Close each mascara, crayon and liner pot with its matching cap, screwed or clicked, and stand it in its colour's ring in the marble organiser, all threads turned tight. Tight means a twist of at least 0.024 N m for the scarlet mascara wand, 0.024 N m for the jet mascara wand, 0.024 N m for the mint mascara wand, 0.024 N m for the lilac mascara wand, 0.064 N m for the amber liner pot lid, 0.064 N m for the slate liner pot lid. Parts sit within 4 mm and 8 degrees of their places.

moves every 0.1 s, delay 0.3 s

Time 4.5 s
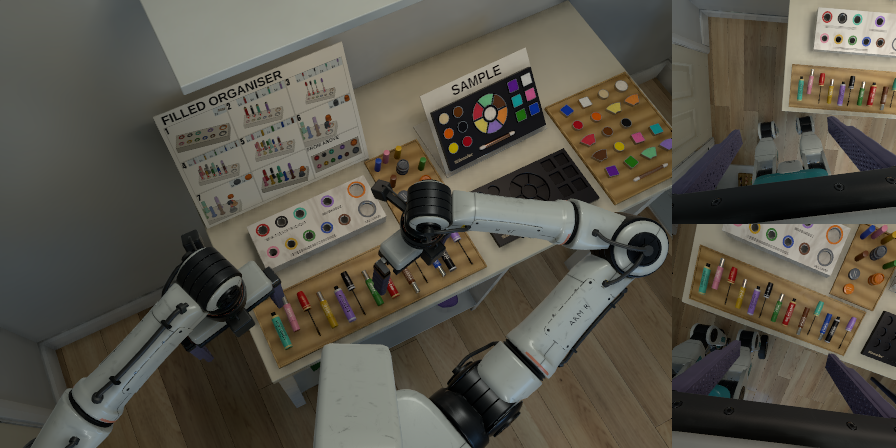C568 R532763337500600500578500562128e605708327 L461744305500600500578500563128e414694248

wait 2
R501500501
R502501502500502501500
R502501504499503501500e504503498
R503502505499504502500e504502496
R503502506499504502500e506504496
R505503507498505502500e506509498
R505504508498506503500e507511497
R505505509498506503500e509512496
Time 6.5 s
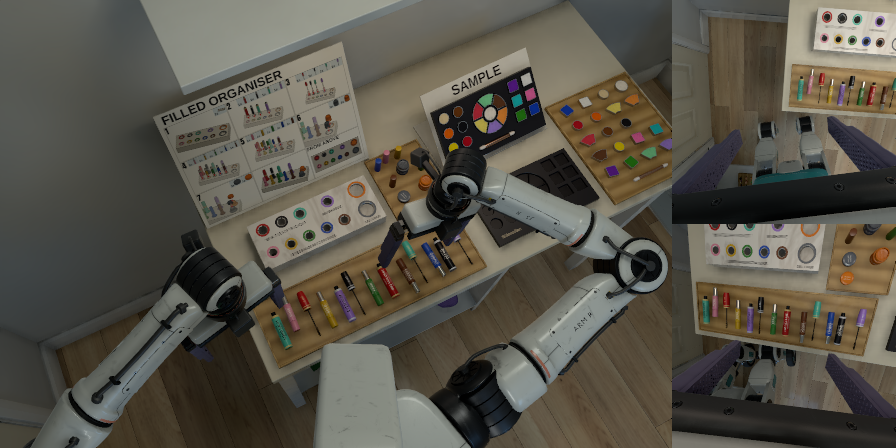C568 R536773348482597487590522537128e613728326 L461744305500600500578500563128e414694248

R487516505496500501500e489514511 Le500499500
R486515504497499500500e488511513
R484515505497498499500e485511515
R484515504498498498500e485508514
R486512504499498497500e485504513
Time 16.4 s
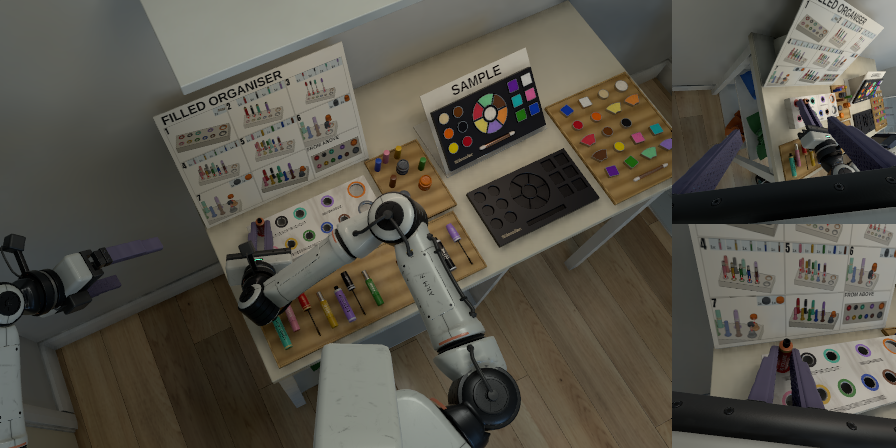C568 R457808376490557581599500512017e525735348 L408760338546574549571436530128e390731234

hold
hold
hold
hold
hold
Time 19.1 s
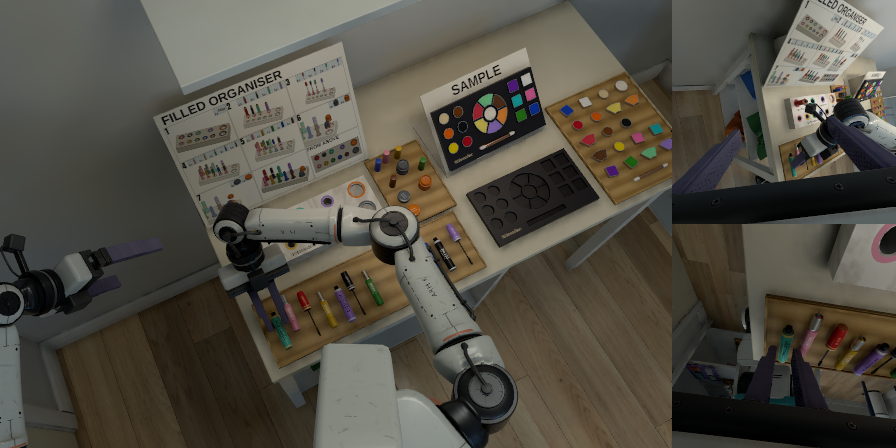C568 R468813322525582448590501544022e525748347 L408760338546574549571436530128e390731234

R499511501
R499509500
R500506500500500500477
hold
hold
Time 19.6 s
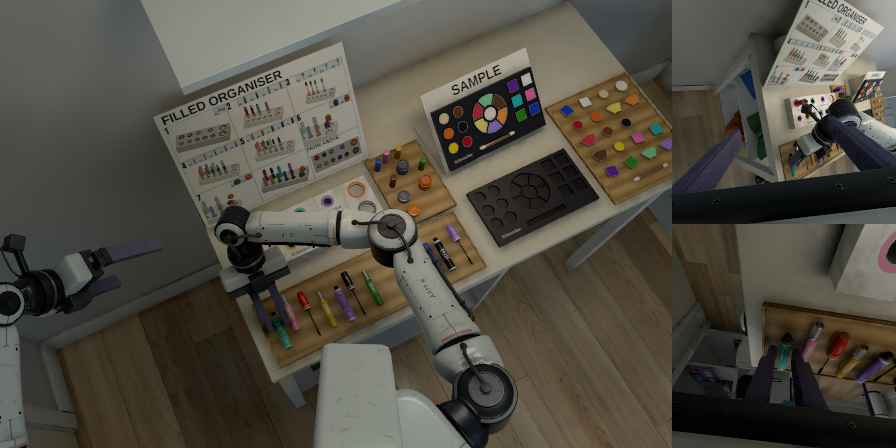C568 R467818322525582448590500544022e524750346 L408760338546574549571436530128e390731234

hold
R500500500
hold
R500498500
R500491500501500500500
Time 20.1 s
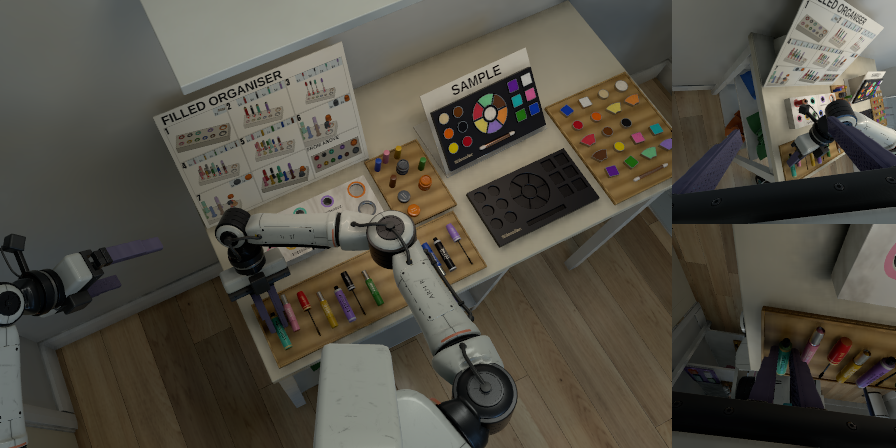C568 R467819322525582449590500544017e524751346 L408760338546574549571436530128e390731234

R500482502504501500500
R502476511512502499500
R504473521522504498500
R506474534530506498500
R507476545535507499500
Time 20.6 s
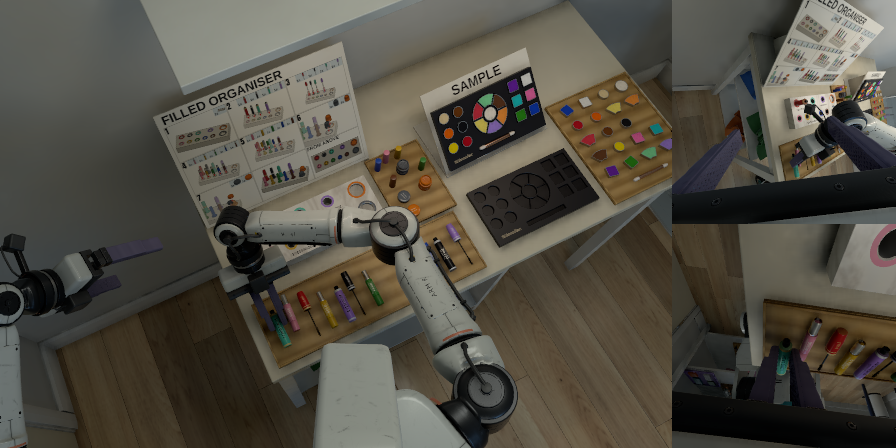C568 R468814323525585453590498543017e525749347 L408760338547574549571436530128e390731234

R509480554538508502500
R509483558540508504500
R509486561541508507500
R509488561540508509500
R509490557537506511500
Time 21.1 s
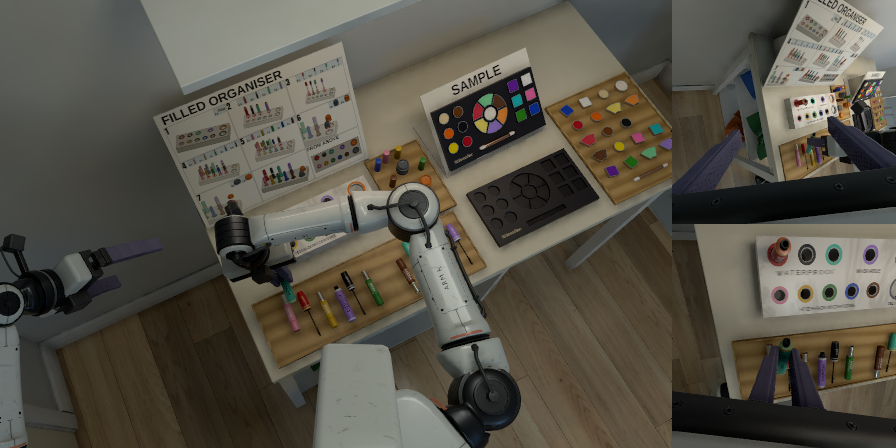C568 R472801347521597510595477522017e530731350 L408760338547574549570436530128e390731234

R508493552535505512500
R506498543529503512500
R504502533522502510500
R503506520514501506500
R502507511507500503500
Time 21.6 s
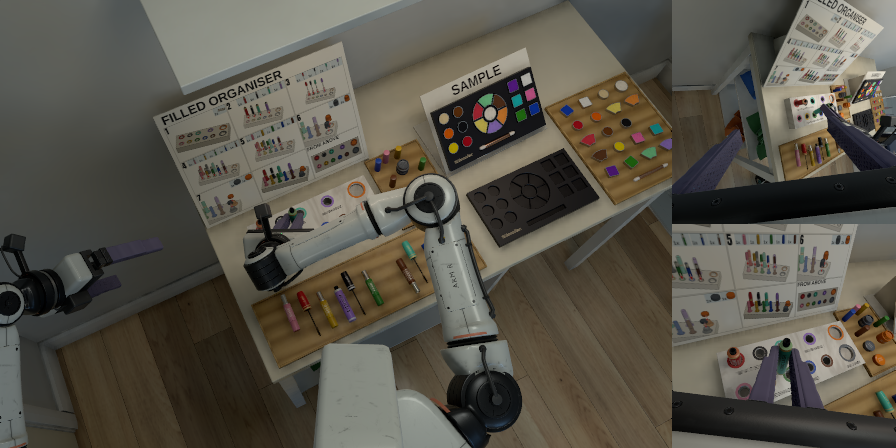C568 R477796380508568573600493495017e539726352 L408760338547574549571436530128e390731234

R501505504
R501502501
hold
hold
R500503500
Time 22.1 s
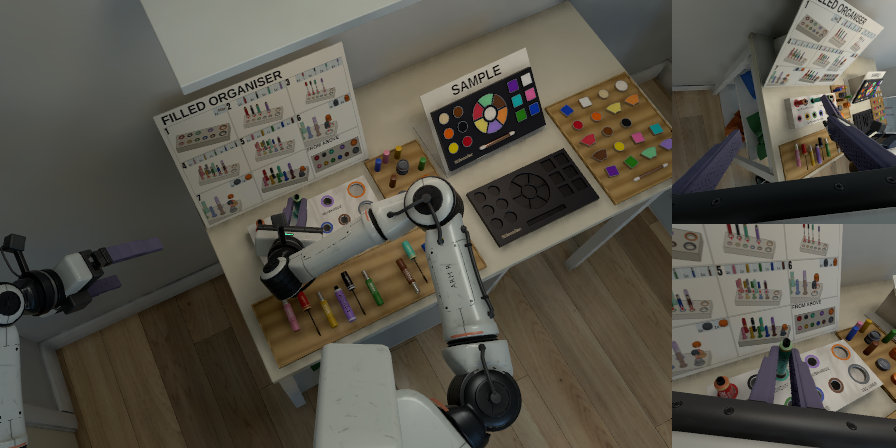C568 R478798386505557582600500494017e539729352 L408760338546574549571436530128e390731234

R500506500
R500509500
R500511500
R500513500
R500514500
R500513500
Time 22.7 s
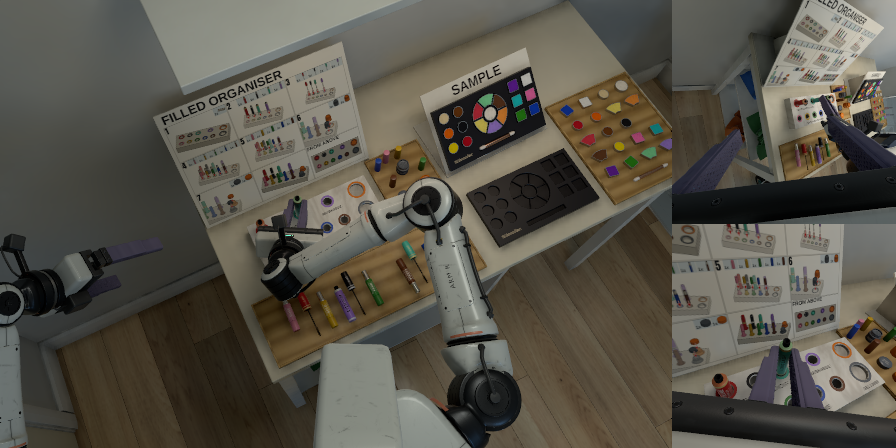C568 R478801386505558582600500494017e539731352 L408760338546574549571436530128e390731234

R500511500
R500507500
R500504500
hold
hold
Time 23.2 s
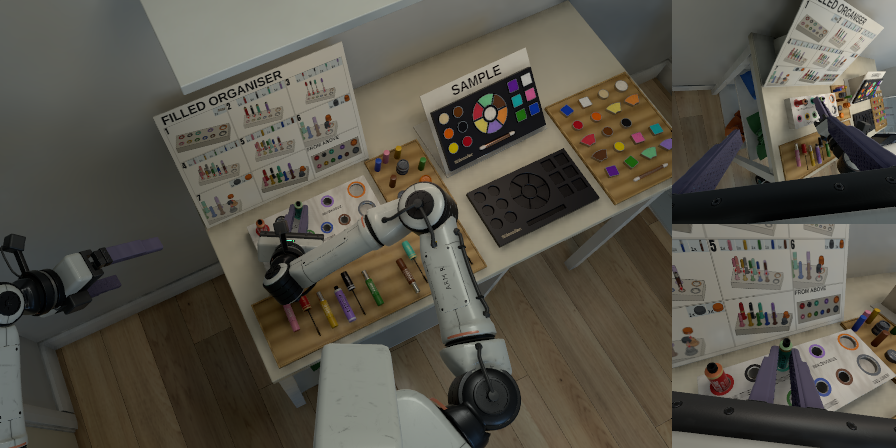C568 R478808386505558582600500494017e537734352 L408760338546574549571436530128e390731234

hold
R500500500500500500510
R500500500500500500508
hold
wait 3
R500497495
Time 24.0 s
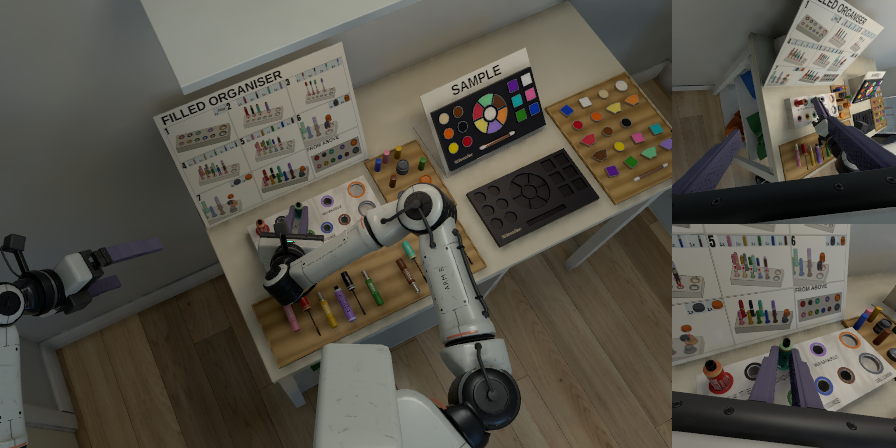C568 R478809386505558582600500494025e537734352 L408760338546574549571436530128e390731234

R499491487
R501490481494500496500
R506493476482501489500
R512498473471501484497
R516501470464499483500
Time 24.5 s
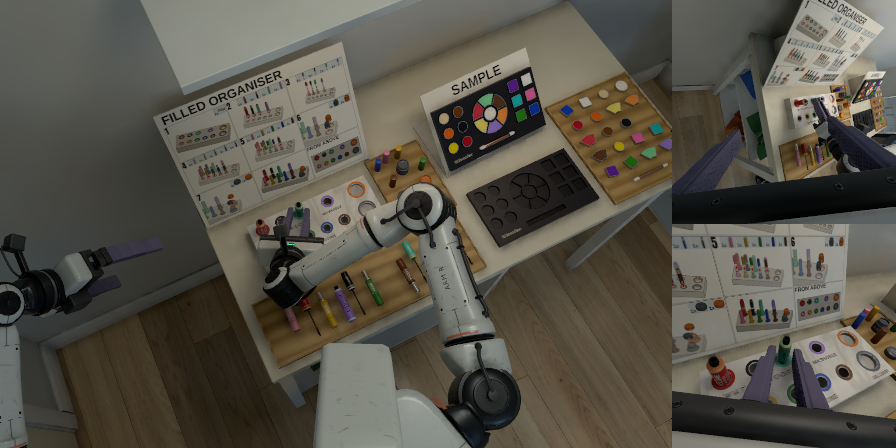C568 R478807382505559581600499494025e537732352 L408760338546574549571436530128e390731234

R518503467460498484500
R519503465459497485500
R520504464459497487500
R519504465459497491500
R519503467459497494500
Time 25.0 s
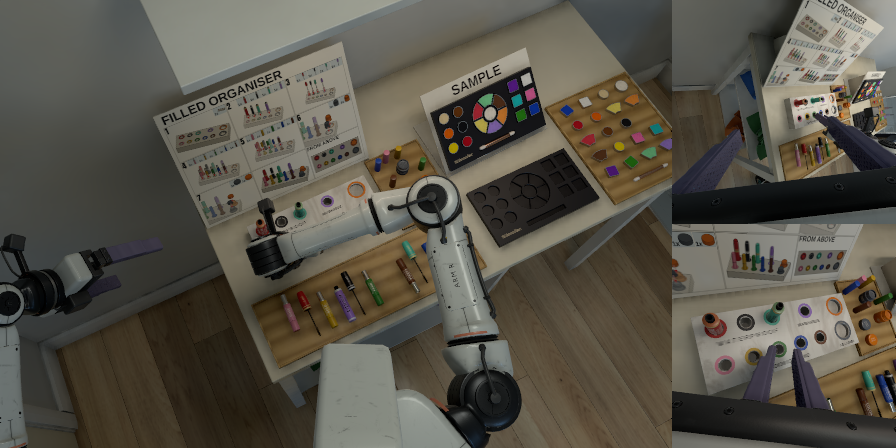C568 R485806365526590534595470507022e540728352 L408760338546574549571436530128e390731234

R519502468460497496500e499515501
R517503469461498498500e497514499 Le500497499
R515503471463498500500e494517499
R514505476467499501500e496520497
R511506481473501502500e494523498
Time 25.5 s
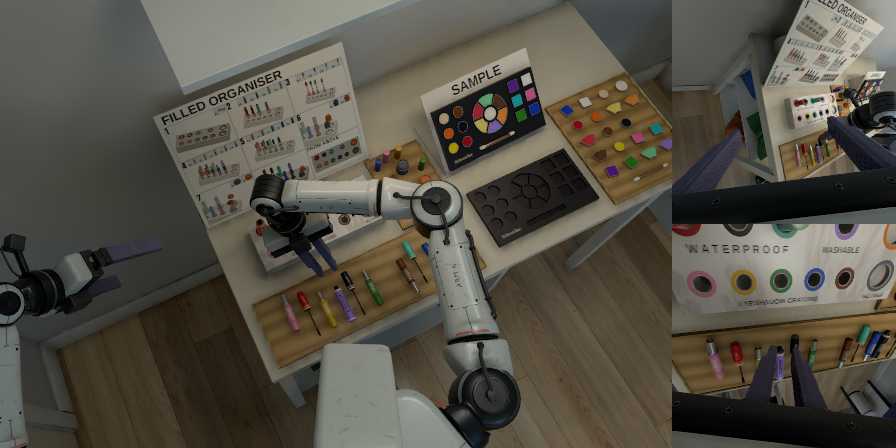C568 R495808348538588470590472535022e541735353 L408760338546574549571436530128e390731234

R507507486481501502500
R505510491490500501500
R503508496496500500500
R501504499499500500500
R500501500
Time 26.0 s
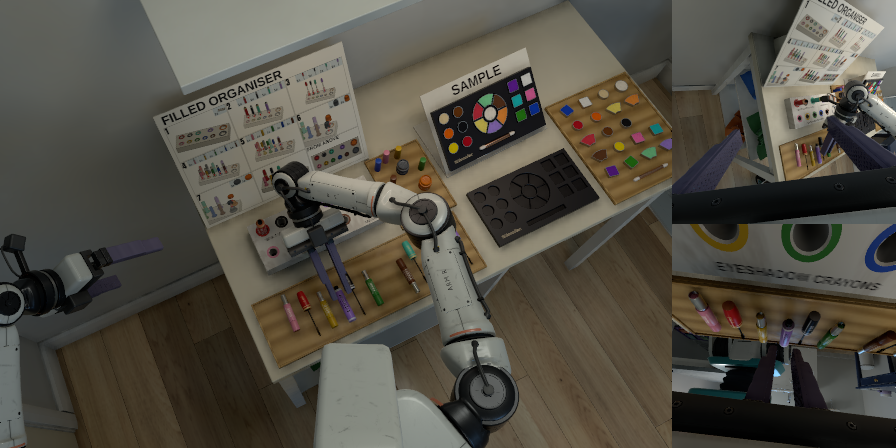C568 R501810336537559428590498544022e539746351 L408760338546574549571436530128e390730234

R500500500500500500500
R500500500
hold
R500503500
R500507500
R499511500
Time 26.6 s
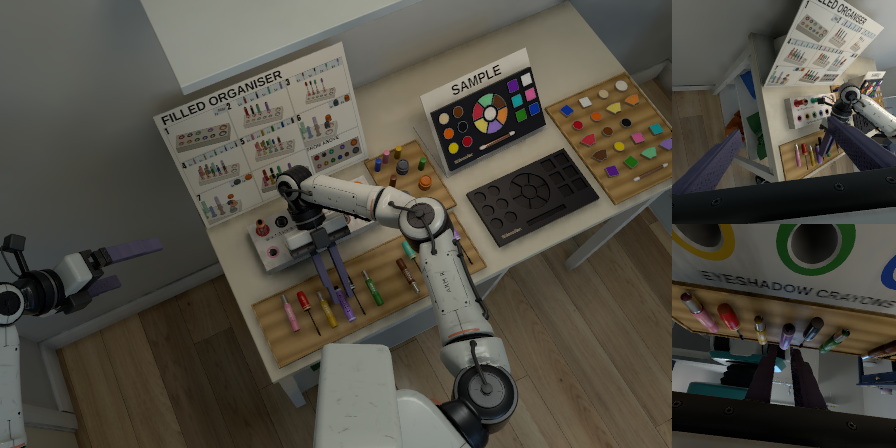C568 R502812335536556425590500544022e539748351 L408760338546574549571436530128e390730234

R500512500
R500510500
R500507501
R500504500500500500478
hold
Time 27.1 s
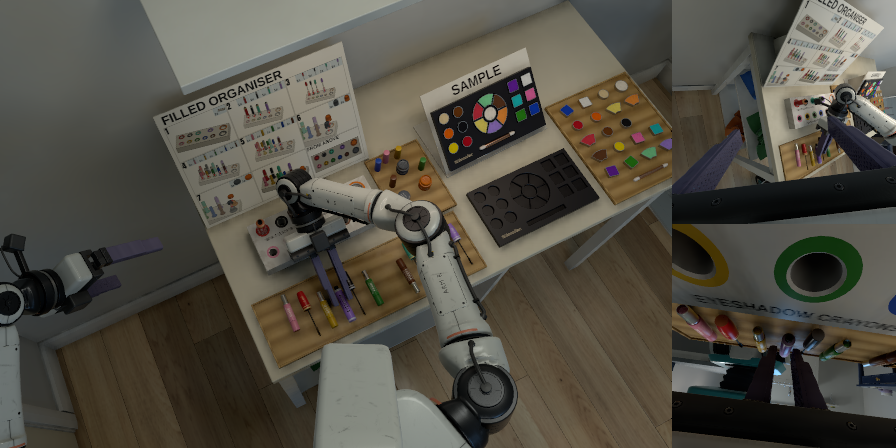C568 R502817335536556425590500544022e537750350 L408760338546574549571436530128e390730234

hold
hold
R500500501
hold
R500495500501500500500
